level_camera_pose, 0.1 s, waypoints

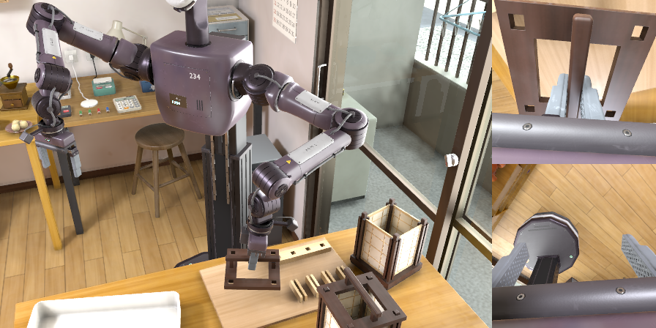R -552 803 1263, 0 100 0, -90 0 43, 110. L 12 974 1037, -14 99 0, -3 -1 -100, 13. Base. Camera 1879, 0 53 85, 100 1 0
R362701566500600500410500543110 L503744509486599500497499400013 B500500500

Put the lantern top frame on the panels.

L513729512486599499501500400007
